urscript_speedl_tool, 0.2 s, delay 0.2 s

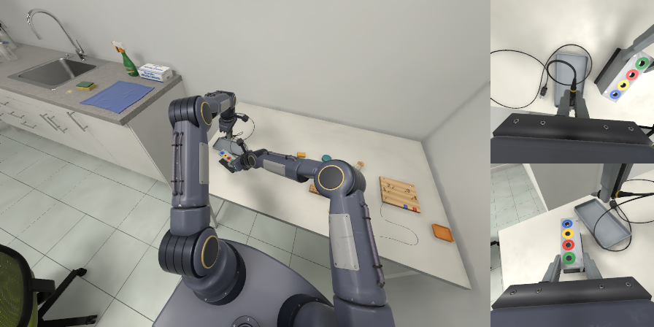R -58 671 545, -51 70 50, 70 1 71, 40. L -82 625 685, 0 100 9, -37 8 -93, 8. Camera 735, 0 78 62, 100 0 0

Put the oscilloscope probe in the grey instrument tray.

speedl(in_tool([0.000, 0.000, 0.000, 0.00, 0.00, 0.00]), a=5) # right
rq_move(186) # right
speedl(in_tool([0.017, -0.009, 0.101, -0.04, -0.67, 0.19]), a=5) # left
rq_move(255) # left
